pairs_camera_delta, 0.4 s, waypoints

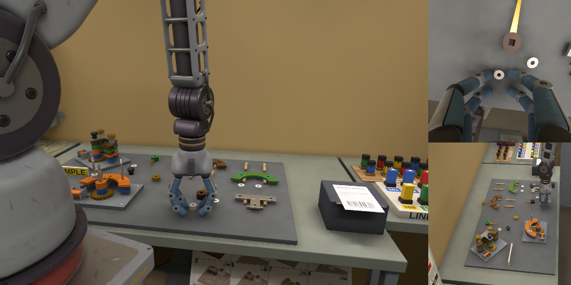R -51 153 699, -1 95 30, 100 0 2, 27, tips 19 -21 147, 18 22 147, -18 21 147, -18 -22 147. Base. Camera 388, 1 -95 -31

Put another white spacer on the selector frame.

position x=+0 y=+0 z=+0 grip=-13 thumb thumb_x=+0 thumb_y=+7 thumb_z=+0 index index_x=+0 index_y=-6 index_z=+0 middle middle_x=+0 middle_y=-8 middle_z=+0 ring ring_x=+0 ring_y=+7 ring_z=+0 | base forward=+0 left=+0 turn_left=+0.0
